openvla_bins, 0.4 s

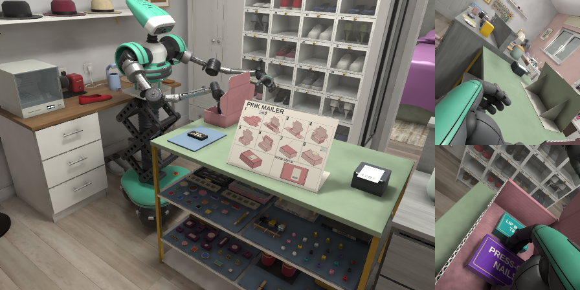R 36 -169 1973, -4 90 44, 63 -32 70, 51, tips 15 14 124, 24 81 125, 6 80 125, -10 43 56, -22 42 51. L 284 -363 2041, -46 56 -69, -88 -21 42, 60, tips 15 -9 125, 21 -84 125, 4 -84 125, -12 -85 122, -27 -87 109. Base. Camera 1594, 3 -90 -44

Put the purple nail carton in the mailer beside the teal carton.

127 137 132 128 128 128 97 128 128 128 128 128 128 128 128 128 128 128 128 128 128 128 128 128 128 128 128 128 159 128 128 128 128 128 128 128 128 128 128 128 128 128 128 128 128 128 128
